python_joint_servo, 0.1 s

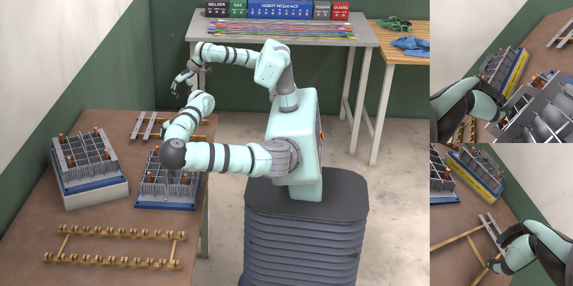R joints 55 86 -21 111 112 -85 42, 519 -313 170, 0 0 -100, 92 40 0, 31, tips 13 17 104, 18 61 105, 3 61 105. L joints 103 52 -65 127 109 -129 145, 468 66 171, 9 1 -100, -99 -11 -9, 0, tips 12 -34 104, 17 -45 105, 3 -45 106. Torso joints 180. Base. Camera 18 1536 1105, 17 -84 -52, -98 -20 0
right.servo_j([0.964, 1.504, -0.368, 1.941, 1.962, -1.492, 0.733])
right.gripper.move(0.031)
right.move_thumb(0.013, 0.017, 0.104)
right.move_index(0.018, 0.061, 0.105)
right.move_middle(0.003, 0.061, 0.105)
left.servo_j([1.804, 0.899, -1.128, 2.209, 1.910, -2.245, 2.530])
left.gripper.move(0.000)
left.move_thumb(0.012, -0.034, 0.104)
left.move_index(0.017, -0.045, 0.105)
left.move_middle(0.003, -0.045, 0.106)
torso.move(0.180)
base.move(0.000, 0.000, 0.000)

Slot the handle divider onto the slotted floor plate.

right.servo_j([0.963, 1.504, -0.368, 1.941, 1.961, -1.491, 0.733])
left.servo_j([1.764, 0.899, -1.097, 2.216, 1.882, -2.236, 2.467])
left.move_thumb(0.012, -0.041, 0.102)
left.move_index(0.017, -0.041, 0.103)
left.move_middle(0.004, -0.042, 0.104)
